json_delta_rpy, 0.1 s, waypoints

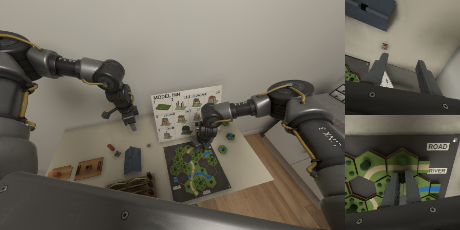R 427 -95 32, 0 0 -100, 57 -82 0, 12. L 440 271 177, 0 0 -100, 87 50 0, 51. Base. Head 9 50. Camera 126 12 673, 63 10 -77, 16 -99 0

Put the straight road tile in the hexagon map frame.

{"right": {"position": {"x": 0.0, "y": -0.5, "z": -0.3}, "rotation": {"roll": 0.1, "pitch": 0.3, "yaw": 0.4}, "grip": 0.19}, "left": {"position": {"x": 0.1, "y": -0.8, "z": 0.1}, "rotation": {"roll": 0.2, "pitch": 0.3, "yaw": 0.1}}, "base": {"forward": 0.6, "left": 0.0, "turn_left": 0.0}, "head": {"pan": -0.2, "tilt": 0.0}}
